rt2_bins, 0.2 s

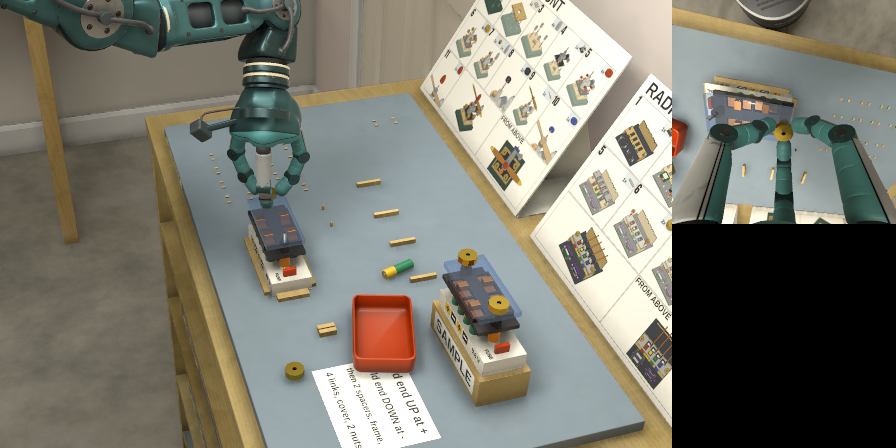R 546 -90 941, 0 0 -100, 72 70 1, 22, tips 0 -20 152, 17 10 152, -16 9 152. Base. Camera -174 -954 1737, 56 57 -61, 72 -69 2

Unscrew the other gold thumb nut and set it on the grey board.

0 128 128 128 128 128 204 248 128 129 128 127 127 128 129 128 128 128 128 128
